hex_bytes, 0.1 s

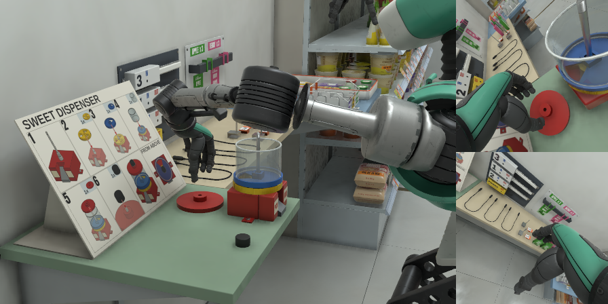R 341 145 1632, 0 100 0, -89 0 45, 96, tips 15 -12 123, 21 106 124, 4 106 125, -13 107 122, -28 104 102. L -66 457 1286, 0 100 0, -37 0 -93, 52, tips 15 -12 125, 21 -79 126, 4 -79 125, -12 -80 122, -28 -82 109. Base. Camera 539, 0 30 95, 100 1 0

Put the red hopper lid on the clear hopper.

8008008008008008000008008008008008008008008008008008008008008008007FF7FE8328008087F67758007CB8007FF80E7FF800800800800800800800800800800800800
